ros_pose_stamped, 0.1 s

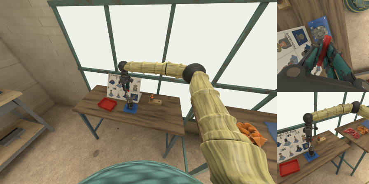R 825 36 277, 0 0 -100, -58 82 0, 14. Camera 135 -9 820, 76 -8 -64, -10 -99 0
pose: {position: {x: 0.8246, y: 0.0365, z: 0.2773}, orientation: {x: 0.304, y: -0.953, z: 0.000, w: 0.000}}
gripper: {position: 0.0139}

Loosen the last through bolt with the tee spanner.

pose: {position: {x: 0.8248, y: 0.0362, z: 0.2770}, orientation: {x: 0.086, y: -0.996, z: 0.000, w: 0.000}}
gripper: {position: 0.0000}
